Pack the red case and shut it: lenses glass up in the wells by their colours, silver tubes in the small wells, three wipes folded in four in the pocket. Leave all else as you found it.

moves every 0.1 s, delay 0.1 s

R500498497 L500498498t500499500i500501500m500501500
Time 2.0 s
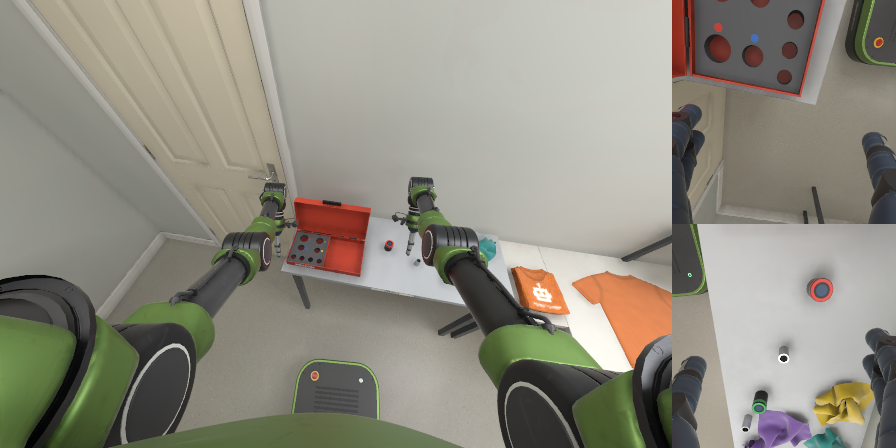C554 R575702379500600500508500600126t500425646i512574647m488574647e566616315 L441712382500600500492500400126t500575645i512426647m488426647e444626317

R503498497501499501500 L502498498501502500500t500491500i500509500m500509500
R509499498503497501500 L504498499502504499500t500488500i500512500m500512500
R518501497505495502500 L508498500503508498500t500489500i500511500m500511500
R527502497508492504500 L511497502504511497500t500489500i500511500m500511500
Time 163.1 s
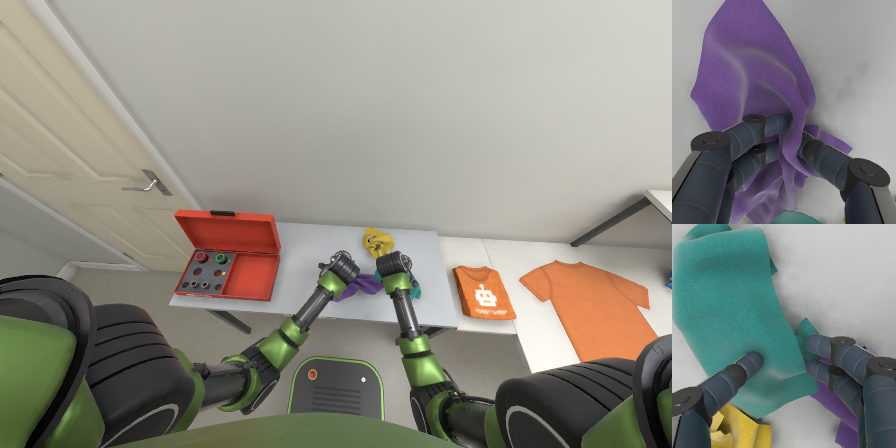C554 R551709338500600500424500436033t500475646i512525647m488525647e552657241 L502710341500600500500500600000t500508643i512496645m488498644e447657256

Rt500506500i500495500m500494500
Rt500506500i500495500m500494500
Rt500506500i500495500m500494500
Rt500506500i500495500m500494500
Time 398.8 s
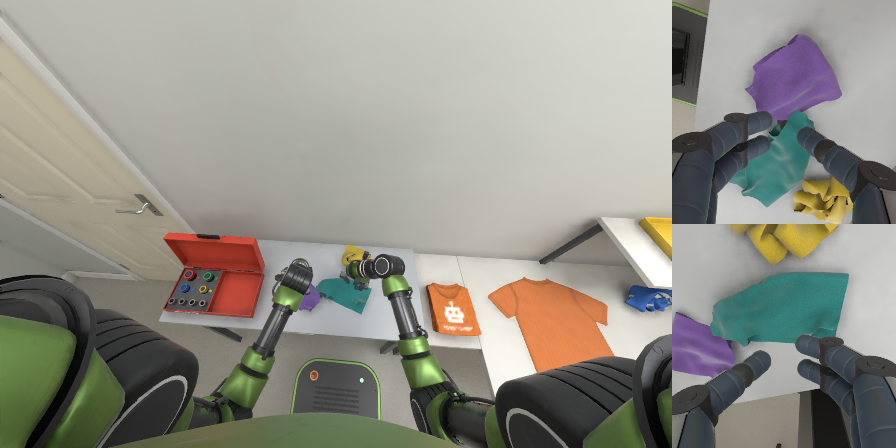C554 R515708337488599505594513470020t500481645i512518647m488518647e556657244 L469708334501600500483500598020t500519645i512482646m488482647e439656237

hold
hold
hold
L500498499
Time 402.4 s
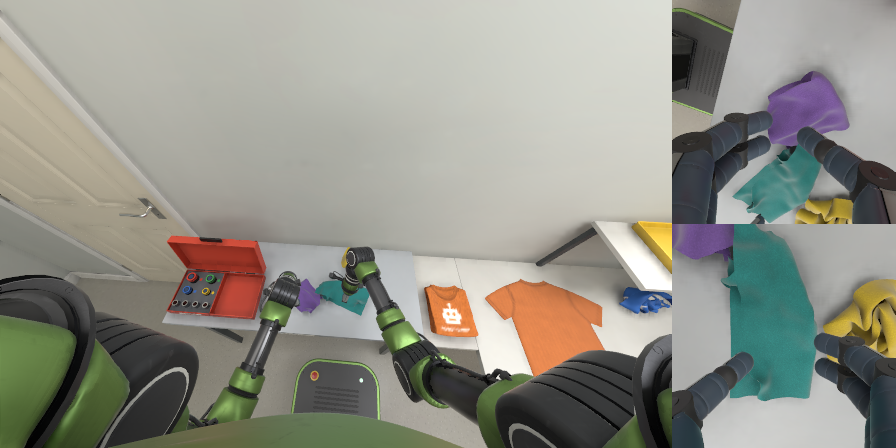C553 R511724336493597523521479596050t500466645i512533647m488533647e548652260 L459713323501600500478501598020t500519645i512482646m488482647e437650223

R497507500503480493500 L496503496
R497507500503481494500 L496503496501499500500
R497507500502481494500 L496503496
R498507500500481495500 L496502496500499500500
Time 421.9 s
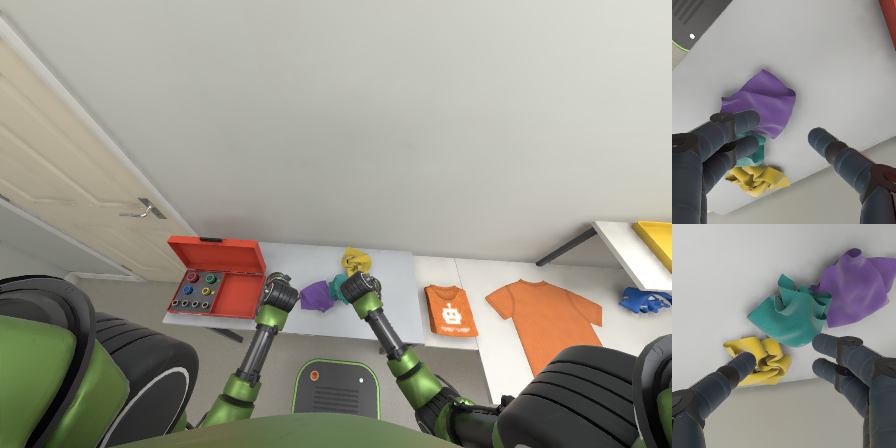C553 R521709329478592532403481486046t500468645i512531646m488531647e559654233 L457705326513597520431495572039t500529645i512472646m488472647e436649220

R527487484510484502500 L506492508506482495500
R526486484510484502500 L506491508506482494500
R526486483510484501500 L506491508506481494500
R524487484509486501500 L505492507506483495500
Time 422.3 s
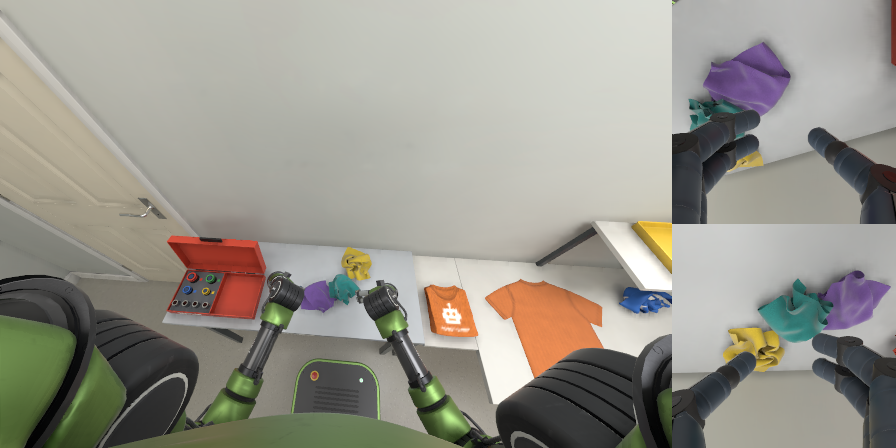C553 R532704322467587537409482462046t500468645i512531646m488531647e565650212 L459702330514594531415495552039t500529645i512472646m488472647e434650224

R522489486508488501500 L505493507505485496500
R518491490507490501500 L504495505504488497500
R513494492505492501500 L503496504503491497500
R508496495 L502497502502495498500
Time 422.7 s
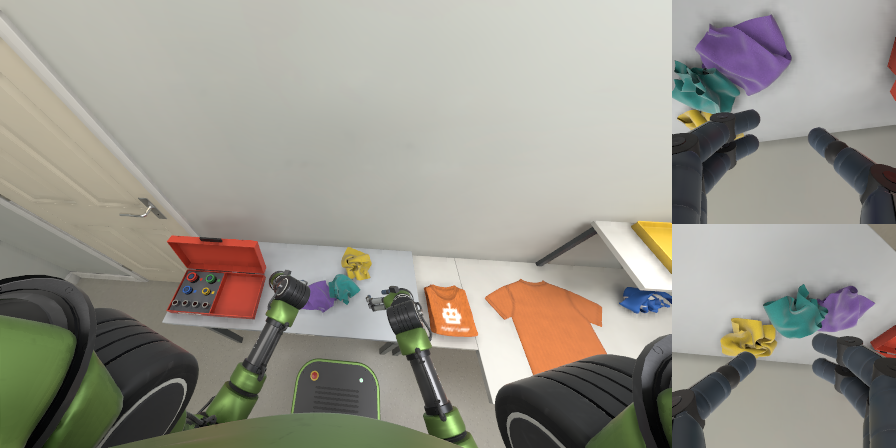C553 R539700318460583539416485447046t500468645i512531646m488531647e561646201 L461699333512591539406497535039t500529645i512472646m488472647e434651227

R504498498502498500500 L500498501
R501499499 L500499500500499500500
hold
hold
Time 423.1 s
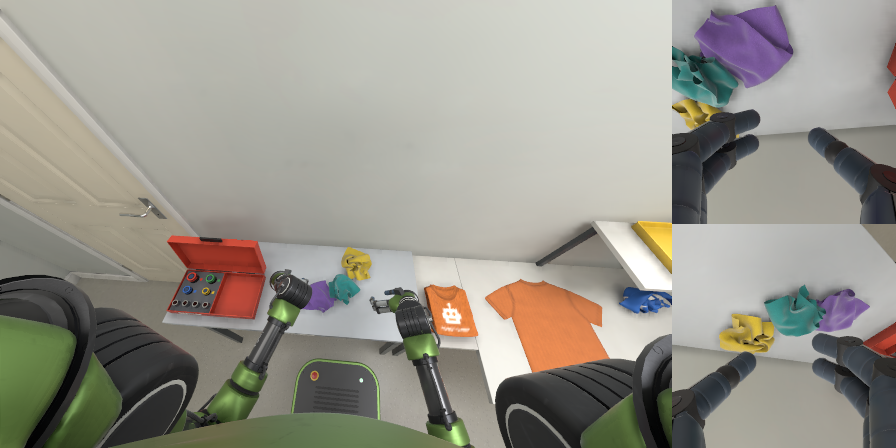C553 R540699317459582540418486445046t500468645i512531646m488531647e561645200 L461699333512590541405498532039t500529645i512472646m488472647e434651227

hold
B500496500
B500485500
B500470500
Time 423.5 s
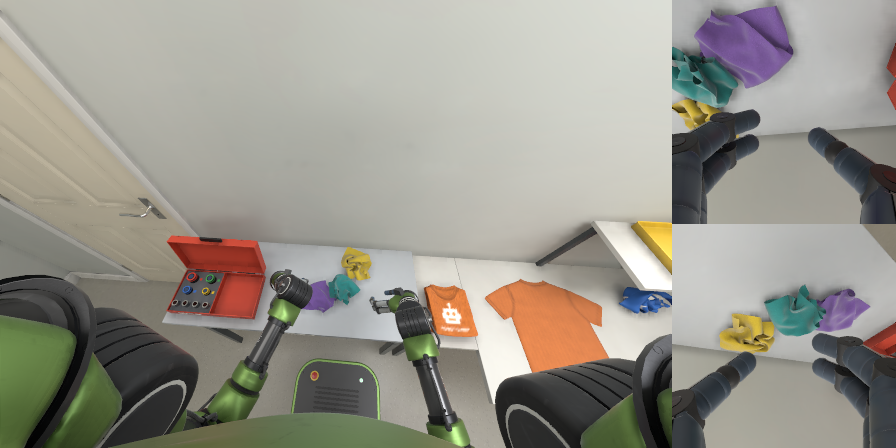C553 R541699317459582540418486445046t500468645i512531646m488531647e563645199 L462699333512591541405498532039t500529645i512472646m488472647e437651227

B500457500
B500450499
B500447499
B500449499
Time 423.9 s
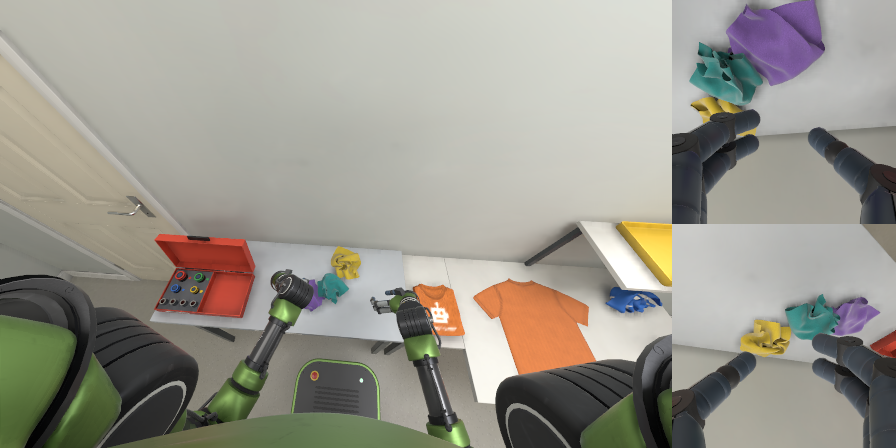C554 R546699316459582540418486444046t500468645i512531646m488531647e567645198 L467699331512591541405498531039t500529645i512472646m488472647e441651226

B500457500
B500469500
B500483500
hold
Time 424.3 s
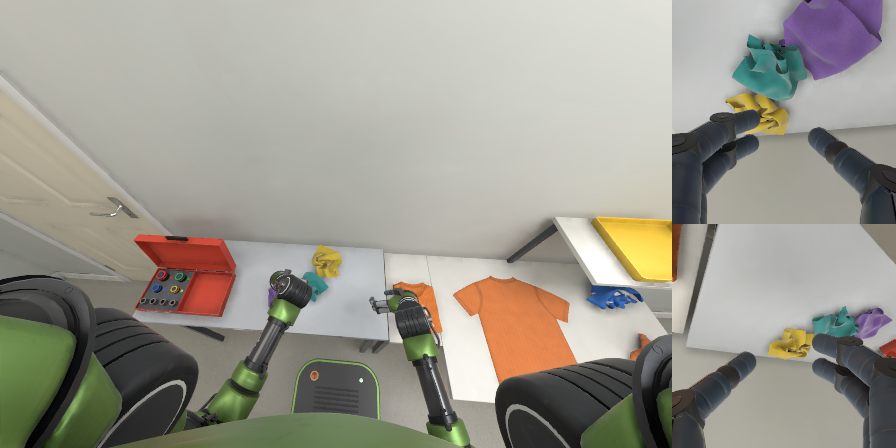C554 R544702317458582540419486444046t500468645i512531646m488531647e565648200 L465701333511591541405497531039t500529645i512472646m488472647e438654227

hold
hold
hold
hold
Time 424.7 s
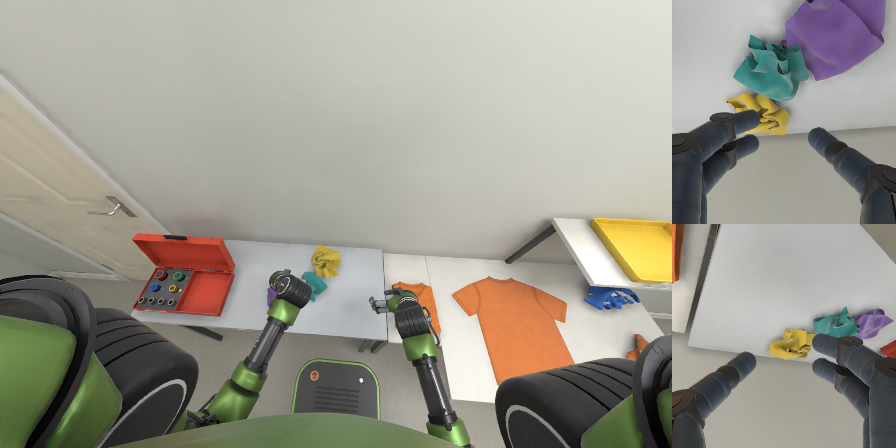C554 R544702317459582540418486444046t500468645i512531646m488531647e567648200 L465702333511591541405498531039t500529645i512472646m488472647e440654226

hold
hold
hold
hold
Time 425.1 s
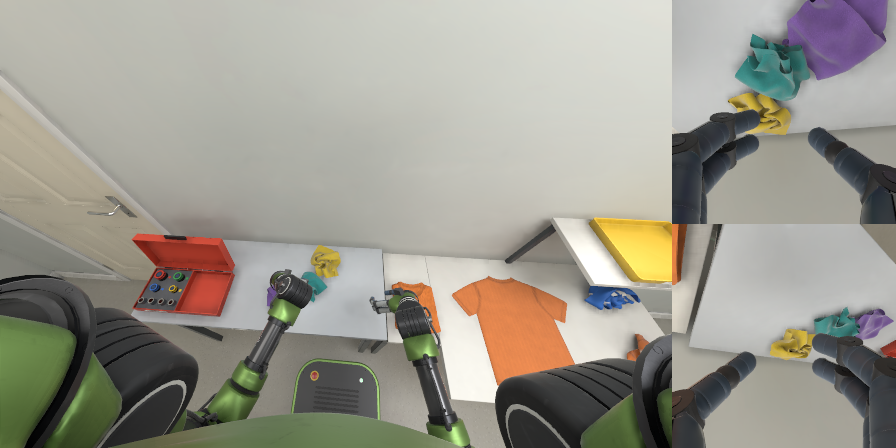C554 R545702317459582540418486444046t500468645i512531646m488531647e566648200 L465702333511591541405498531039t500529645i512472646m488472647e439654227

hold
R499505500e500505500 L500505500e500505500
R500513499e500513500 L500513499e500513500
R501522499e500521500 L501522499e500521500
